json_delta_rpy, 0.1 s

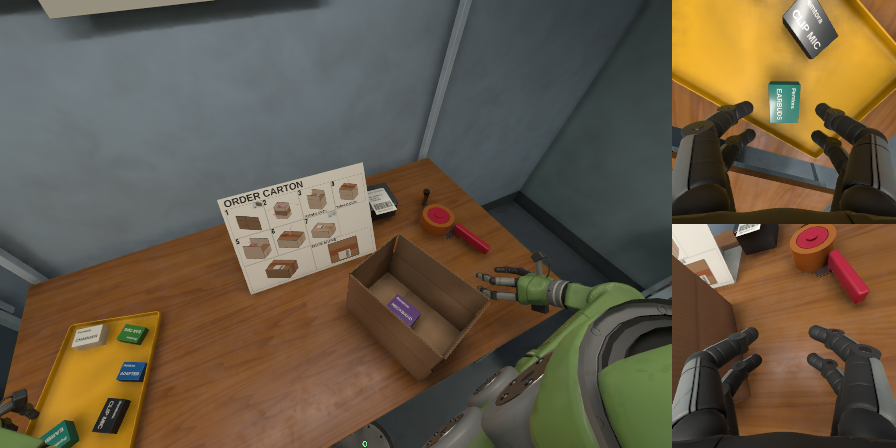R 406 -491 115, 66 33 -68, 22 -94 -25, 56, tips 18 -36 146, 18 36 147, -18 36 147, -18 -36 147. L 250 581 95, 0 0 -100, -84 -54 0, 69, tips 18 43 147, 18 -43 147, -18 -43 147, -18 43 147. Base. Camera 107 -14 803, 63 -12 -77, -18 -98 0

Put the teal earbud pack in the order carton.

{"left": {"position": {"x": -1.0, "y": 0.7, "z": -10.2}, "rotation": {"roll": 0.3, "pitch": 0.0, "yaw": 0.5}}}
